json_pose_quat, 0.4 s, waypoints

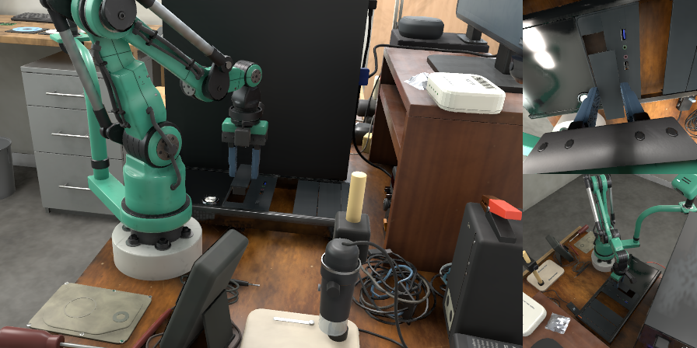R 193 32 97, -1 -2 -100, 71 -71 0, 30. Camera -305 -656 481, 56 72 -42, 80 -60 4
{"arm": {"position": [0.193, 0.032, 0.097], "rotation": [0.006, 0.923, 0.383, -0.008], "gripper": 0.030}}

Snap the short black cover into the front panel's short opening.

{"arm": {"position": [0.200, 0.055, 0.080], "rotation": [0.003, 0.924, 0.383, -0.005], "gripper": 0.025}}
